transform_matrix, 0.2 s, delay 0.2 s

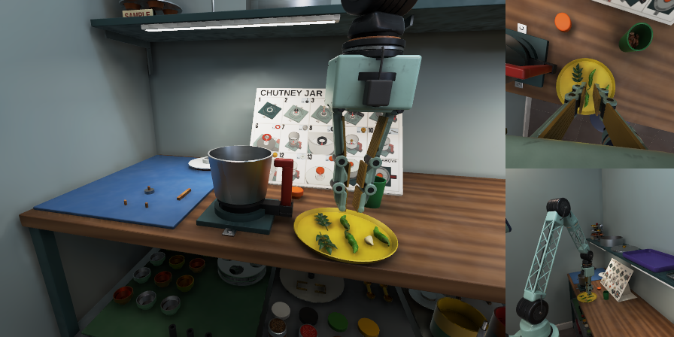R 518 -278 73, 0 1 -100, -87 -50 -1, 19. Camera 416 180 266, 55 -77 -30, -81 -58 1
matrix: 0.500 -0.866 0.003 0.518 -0.866 -0.500 0.010 -0.278 -0.007 -0.008 -1.000 0.073; gripper: 0.019

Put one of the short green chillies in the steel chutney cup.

matrix: 0.490 -0.872 -0.001 0.527 -0.872 -0.490 -0.003 -0.294 0.002 0.003 -1.000 0.060
